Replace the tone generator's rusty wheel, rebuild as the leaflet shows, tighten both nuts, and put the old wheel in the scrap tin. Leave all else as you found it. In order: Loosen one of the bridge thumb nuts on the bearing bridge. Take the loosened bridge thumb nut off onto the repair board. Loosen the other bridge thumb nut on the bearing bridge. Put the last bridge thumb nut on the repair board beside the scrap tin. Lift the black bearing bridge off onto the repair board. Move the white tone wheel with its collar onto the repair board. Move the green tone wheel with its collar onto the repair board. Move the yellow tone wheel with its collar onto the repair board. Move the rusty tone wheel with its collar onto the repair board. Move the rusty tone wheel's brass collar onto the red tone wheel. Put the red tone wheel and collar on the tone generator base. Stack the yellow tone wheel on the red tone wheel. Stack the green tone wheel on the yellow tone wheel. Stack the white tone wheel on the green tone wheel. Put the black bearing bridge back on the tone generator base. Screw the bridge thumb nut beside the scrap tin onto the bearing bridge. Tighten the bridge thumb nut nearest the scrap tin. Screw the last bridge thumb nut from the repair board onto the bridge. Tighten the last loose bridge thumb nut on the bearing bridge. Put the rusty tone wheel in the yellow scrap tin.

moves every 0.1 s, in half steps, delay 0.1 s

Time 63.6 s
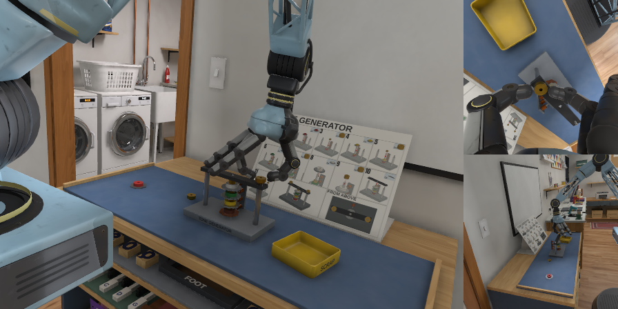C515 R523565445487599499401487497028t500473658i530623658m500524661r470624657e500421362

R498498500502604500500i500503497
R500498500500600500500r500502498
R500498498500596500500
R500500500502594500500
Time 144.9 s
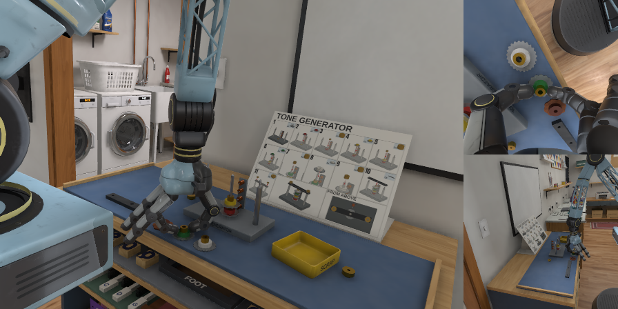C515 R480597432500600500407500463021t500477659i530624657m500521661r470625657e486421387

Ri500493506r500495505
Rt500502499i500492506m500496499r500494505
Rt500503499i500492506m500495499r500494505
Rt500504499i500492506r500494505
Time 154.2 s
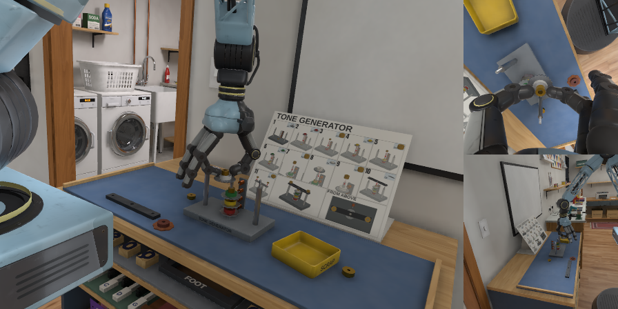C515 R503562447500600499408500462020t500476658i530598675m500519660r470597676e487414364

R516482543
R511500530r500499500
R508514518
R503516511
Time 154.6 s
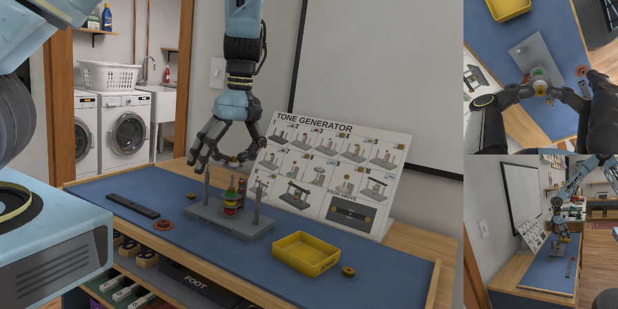C515 R506559456500600499408500462020t500476658i530595677m500519660r470595676e491417368

R501510502
R500504500
hold
R500500500
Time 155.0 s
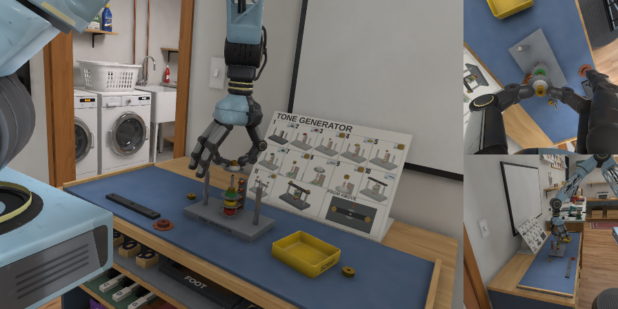C515 R506562456500600499408500462020t500476658i530595677m500519660r470595676e492418369

hold
hold
R500508500502500500500
R498520500
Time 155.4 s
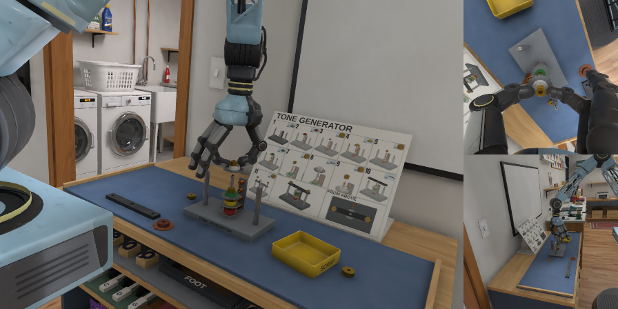C515 R506562456500600500408500462020t500476658i530595677m500519660r470595676e492418369

R500530500
R500534500
R500536500
R500534500t500504498m500493496
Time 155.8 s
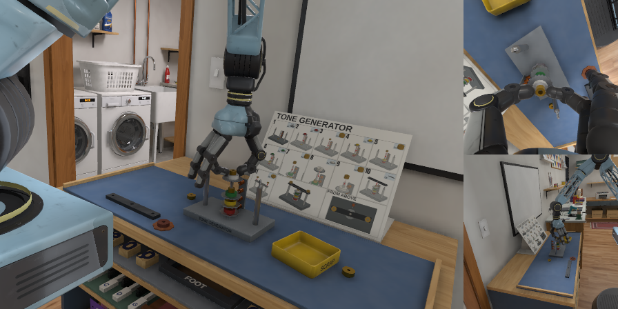C515 R506570456500600500408500462020t500476658i530594677m500520660r470595676e495421372

R500524500t500501499m500497499
R500514500t500499500m500501500
R500506500500502500500
Rt500499500m500502500
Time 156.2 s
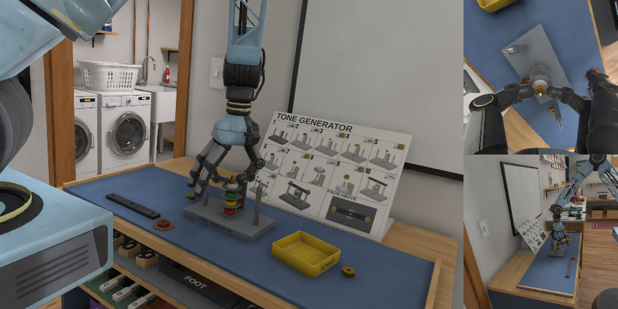C515 R506573456500600500407500462021t500476658i530594677m500520660r470595676e497423374

R500498500500502500500t500498500
Rt500496500i500504498m500504500r500504498
Rt500494500i500517491m500506500r500515492
Rt500496500i500520488r500520489
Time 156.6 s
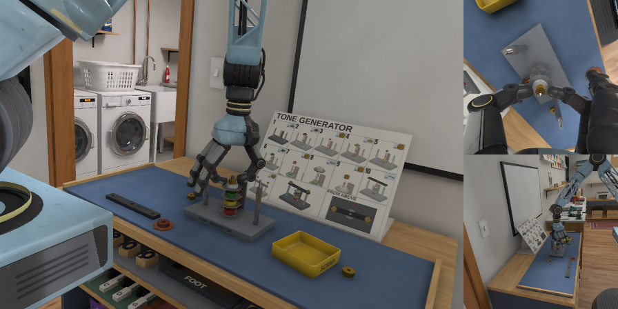C515 R506573456500600500407500463028t500473658i530601674m500524660r470600673e497423374

Ri500520487r500519488
Ri500513490m500502500r500514489
R500498500t500501500i500509492m500500499r500510492
R500490500t500501500i500504496m500499500
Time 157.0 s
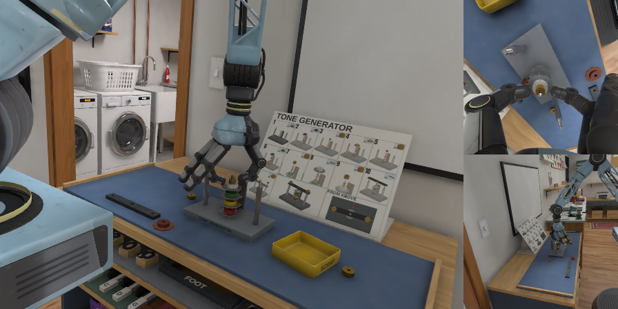C515 R506573456500600500407500463033t500471658i530619662m500527660r470621660e496423374

R498476500i500503497
R490454500500498500500i500506495r500501499
R479442501500494500500
R455448505500488500500i500505496
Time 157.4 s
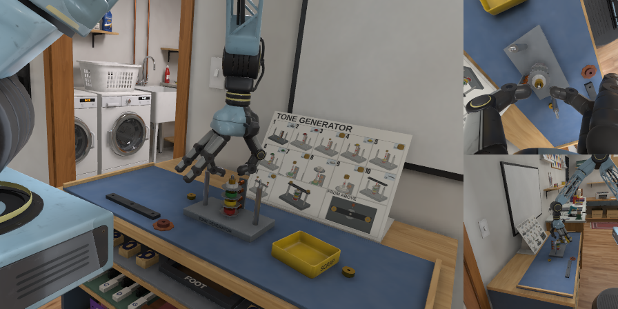C515 R504564457500600500408500461031t500471658i530622660m500526660r470624657e492418370

R436464509500486500500i500503497
R421486509500484500500
R413502511500480502500
R404510511498476501500
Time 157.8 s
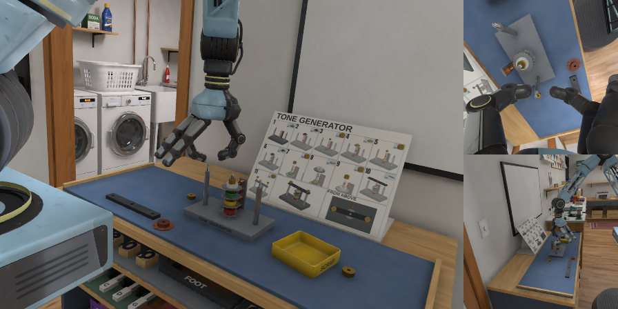C515 R487560458500600500414500450031t500471658i530624657m500526660r470625657e485414371

R398512514500474500500
R394512513500474500500
R396512511500474502500
R398520512500474502500
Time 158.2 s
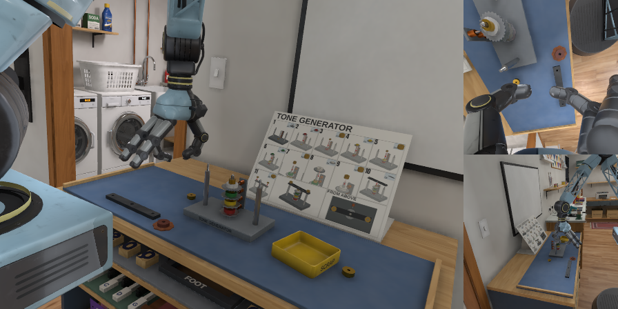C515 R465563461501600500425500434031t500471658i530625657m500526660r470625657e480414378

R402532513500474502500
R413552511500476502500
R430568509502480500500
R451574506502484500500
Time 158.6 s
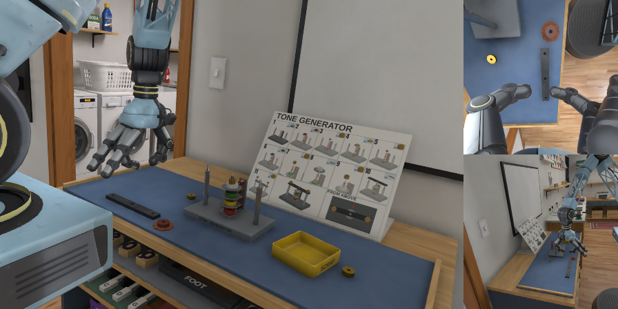C515 R446574463500600500438500421031t500471658i530625657m500526660r470625657e478419392

R471568501500488500500
R490554500
R496540501502498500500
R498524500
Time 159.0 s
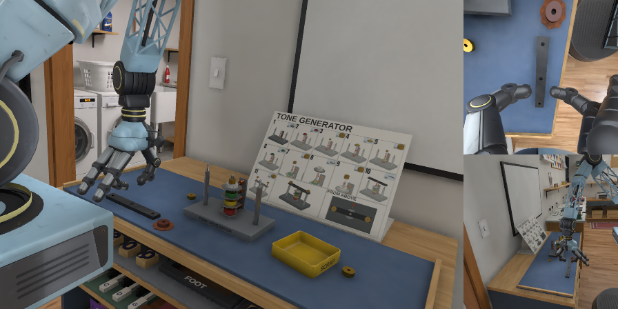C515 R442586464500600500443500418031t500471658i530625657m500526660r470625657e478425403

R500512500
hold
hold
R500500500
R500506500
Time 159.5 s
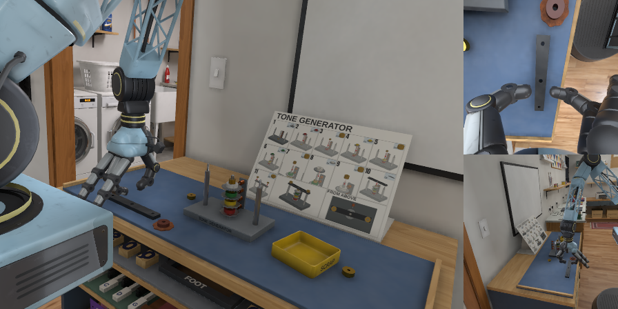C515 R442588464500600500443500418031t500471658i530625657m500526660r470625657e478426404

R500516500
R500526500
R500534498
R500532498
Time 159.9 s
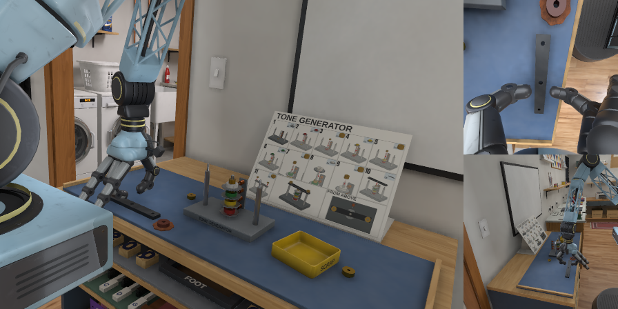C515 R442592464500600500443500418031t500471658i530625657m500526660r470625657e478429408

R498524500t500502500m500498500
R500516500t500505500m500495500
R500508500500500500500t500508500m500492500
R500502500500502500500t500510500m500490500
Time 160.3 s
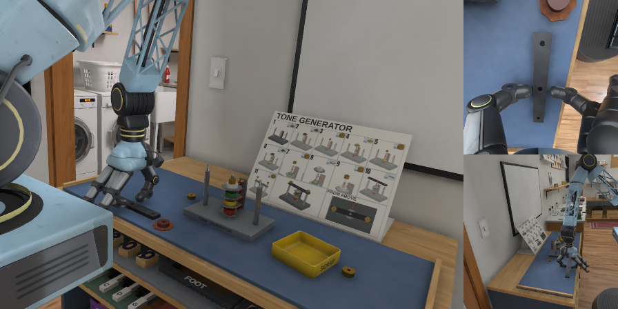C515 R441597463500600500443500418025t500474658i530625657m500523660r470625657e478431411

Rt500500499i500499501m500498499r500499501
R500500498500502500500t500501498i500496504m500495497r500496504
Rt500505496i500493506m500490494r500493506
Rt500507496i500493506m500489494r500493506
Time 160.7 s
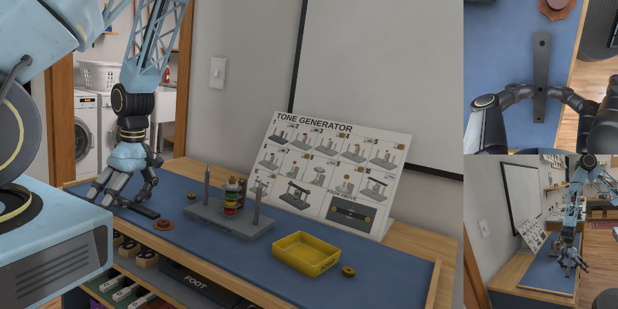C515 R441597463500600500442500419019t500477658i530623659m500519659r470623659e478431411

Ri500492506r500492506
Rt500509496i500492506m500487494r500492506
R500490500i500492506r500492506
R502476500i500492505r500492505e513492483
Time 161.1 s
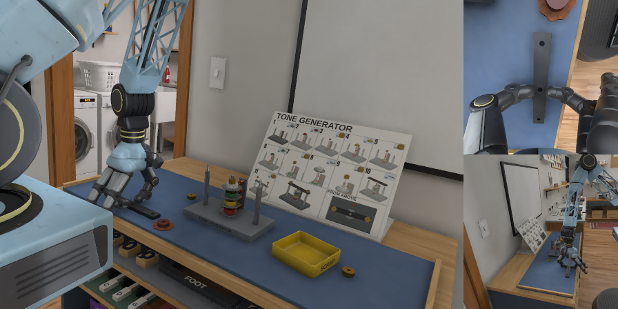C515 R441597463500600500442500419018t500477658i530613667m500519660r470613667e478430411

R504456499i500492505r500493505e515480465
R511436499e509470447
R526422496i500494503r500496502e512462429
R543416494r500501499
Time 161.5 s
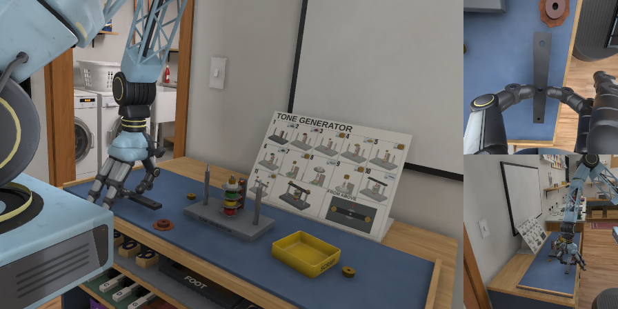C515 R443586463500600500442501419018t500477658i530604672m500519660r470606672e480424400

R564426493i500495502r500502499
R579438491i500495502r500498501
R591454490498498501500i500495502r500498501
R598464487
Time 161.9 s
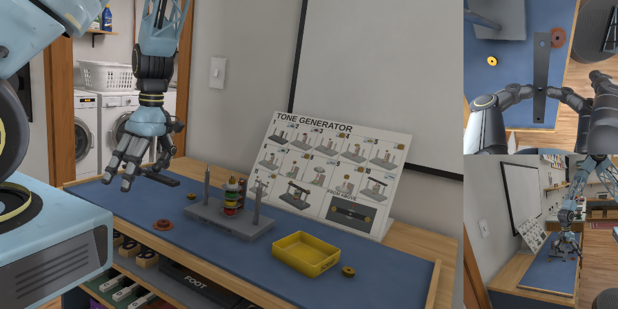C515 R458571462500600500442501419018t500477658i530597675m500519660r470604673e485418383

R600470488r500499501
R598470487
R597470489
R597470489r500503498
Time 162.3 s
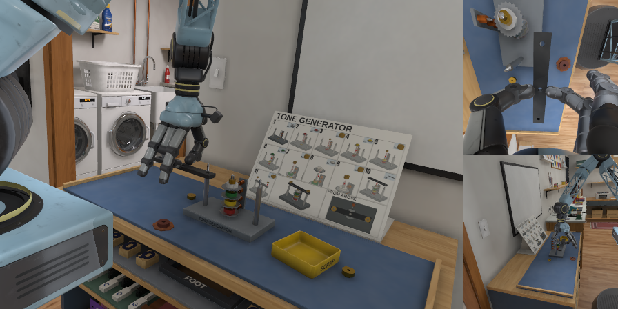C515 R480564459500600500443500418018t500477658i530595676m500519660r470603673e491418371

R592470488500498500500
R583474488
R570480493
R553488495m500487494r500499500
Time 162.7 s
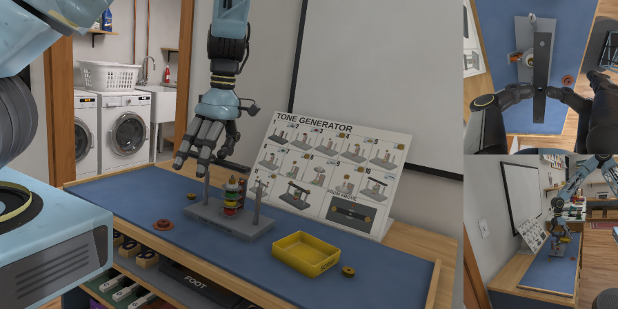C515 R499558457499600500443500418018t500477658i530595676m500519660r470606671e496419363

R536504497
R523516498r500498501
R511518499r500495502
R502512499
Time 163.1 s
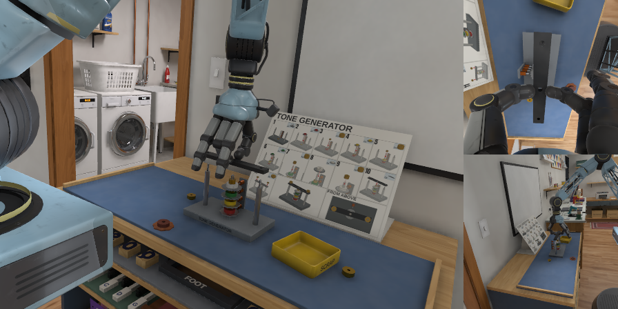C515 R506559456499600500443499418018t500477658i530595676m500519660r470604672e499421363

R500504500t500509495r500495502
R500500500500500498500r500494503
hold
hold
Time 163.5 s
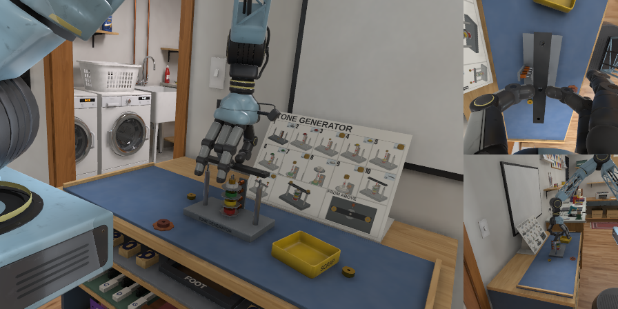C515 R507561456500600500443500418018t500477658i530595676m500519660r470597675e499421364

R500500500
R500504500
R498506500500502500500
R498508500
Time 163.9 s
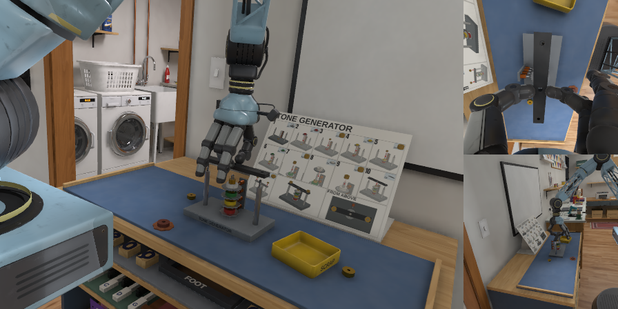C515 R506561456500600500443500418018t500477658i530595676m500519660r470595677e499422364

R500508500500502500500
R500510500
R500510500
R500510500
